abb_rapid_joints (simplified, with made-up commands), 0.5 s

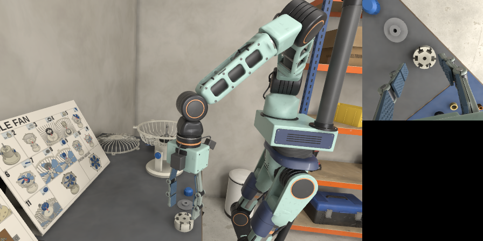R joints -75 59 -38 91 45 48 139, 385 410 66, -1 -1 -100, -86 52 0, 68. Torso joints 427. Base. Camera 369 941 449, 7 -96 -26, -99 -10 7
MoveAbsJ [-75.1,58.7,-38.4,90.5,45.5,48.0,139.3], v10, fine, tool0;
g_MoveTo 67.7;
Set_torso [427.2];
Set_base [0.0,0.0,0.0];

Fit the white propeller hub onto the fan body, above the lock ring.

MoveAbsJ [-75.2,61.4,-37.4,90.5,48.0,45.9,138.2], v60, fine, tool0;
Set_base [-0.1,0.1,0.0];
